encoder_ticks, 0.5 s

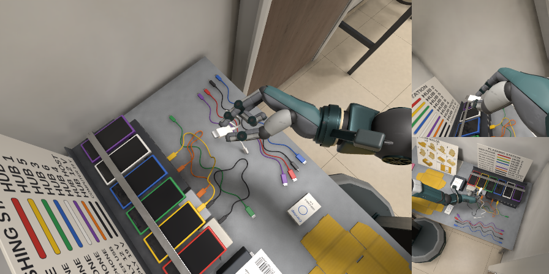R joints -35 41 109 -45 79, 606 421 371, 28 91 -31, 96 -29 0, 3, tips 16 34 125, 15 60 126, 7 45 62. Torso joints 814. Base. Camera 521 519 719, 27 -15 -95, -62 -79 -5
1654,2512,3289,1531,2945,3,16,34,125,15,60,126,7,45,62,814,0,0,2048

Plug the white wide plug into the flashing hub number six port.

1656,2516,3283,1534,2945,0,16,45,122,17,50,123,7,45,62,814,29,0,2053
